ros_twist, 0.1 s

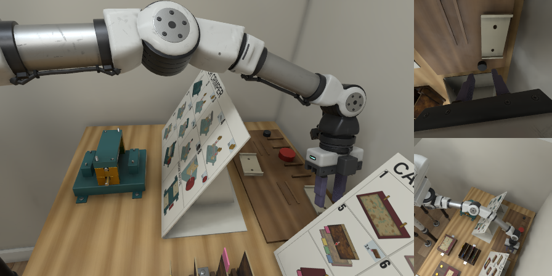R 925 -154 77, -5 -34 -94, 99 -10 -1, 38. Base. Camera 501 -381 480, 35 75 -57, 92 -38 7

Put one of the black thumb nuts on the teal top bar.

twist: {linear: {x: -0.019, y: -0.050, z: -0.129}, angular: {x: 0.00, y: 0.00, z: 0.00}}
gripper: {position: 0.038}
cmd_vel: {linear: {x: 0.000, y: 0.000}, angular: {z: 0.00}}
